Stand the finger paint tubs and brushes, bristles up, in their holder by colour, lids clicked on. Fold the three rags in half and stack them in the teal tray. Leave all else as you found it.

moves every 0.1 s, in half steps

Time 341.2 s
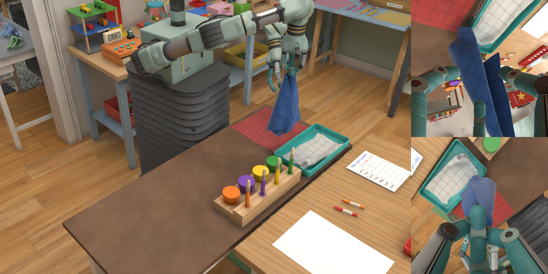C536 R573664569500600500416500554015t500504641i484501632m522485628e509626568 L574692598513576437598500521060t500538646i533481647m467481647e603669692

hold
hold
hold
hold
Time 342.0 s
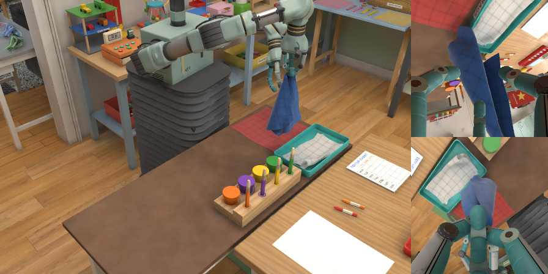C536 R573664569500600500416500554015t500504641i484501632m522485628e509626568 L574692598513576437598500521060t500538646i533481647m467481647e603669692

hold
hold
hold
hold
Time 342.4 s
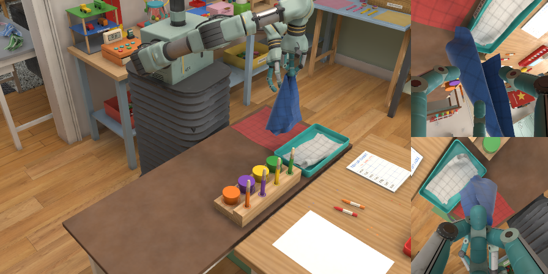C536 R573664569500600500416500554015t500503641i484501632m522486628e509626568 L574692598513576437598500521060t500538646i533481647m467481647e603669692

hold
hold
hold
hold
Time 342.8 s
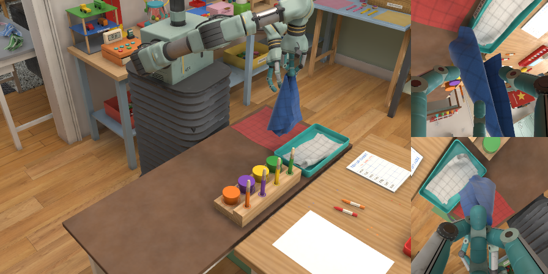C536 R573664569500600500416500554015t500504641i484501632m522485628e509626568 L574692598513576437598500521060t500538646i533481647m467481647e603669692

hold
hold
hold
hold
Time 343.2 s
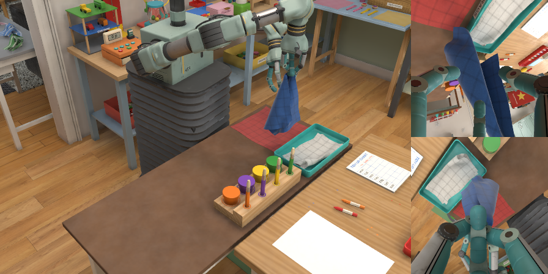C536 R573664569500600500416500554015t500504641i484501632m522485628e509626568 L574692598513576437598500521060t500538646i533481647m467481647e603669692

hold
hold
hold
hold
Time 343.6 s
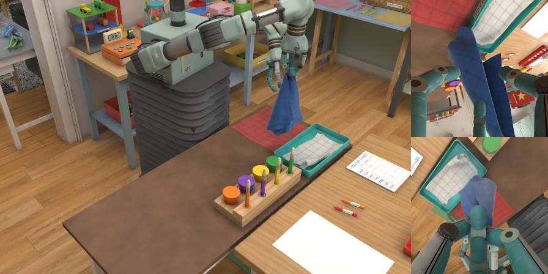C536 R573664569500600500416500554015t500504641i484501632m522485628e509626568 L574692598513576437598500521060t500538646i533481647m467481647e603669692

hold
hold
hold
hold
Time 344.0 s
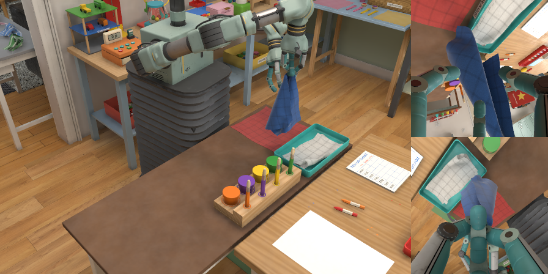C536 R573664569500600500416500554015t500504641i484501632m522485628e509626568 L574692598513576437598500521060t500538646i533481647m467481647e603669692

hold
hold
hold
hold
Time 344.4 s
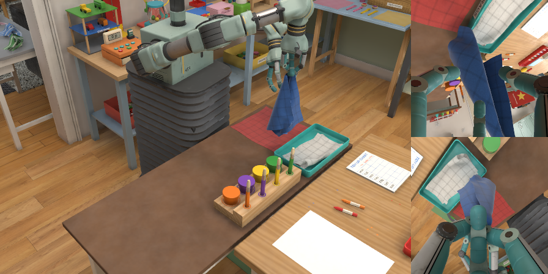C536 R573664569500600500416500554014t500503641i484501632m523485628e509626568 L574692598513576437598500521060t500538646i533481647m467481647e603669692

hold
hold
Rt500507495
hold
